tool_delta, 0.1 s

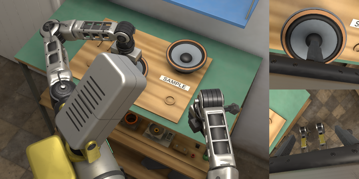R 184 1072 549, 0 100 0, 43 0 -90, 110. L -59 1191 917, 1 100 1, 86 -1 -50, 0. Base. Camera 1279, -2 83 56, 100 3 0

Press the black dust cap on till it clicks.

R501500500500500500500 L499500511500499500500 B500500500
